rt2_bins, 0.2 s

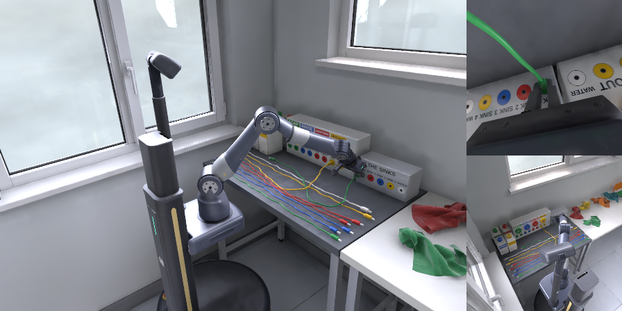R 648 -336 59, 67 0 -74, 0 100 0, 14. Base. Camera -569 -1115 812, 51 75 -42, 81 -58 -6

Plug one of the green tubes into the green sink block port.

0 127 128 128 128 128 128 190 128 128 128
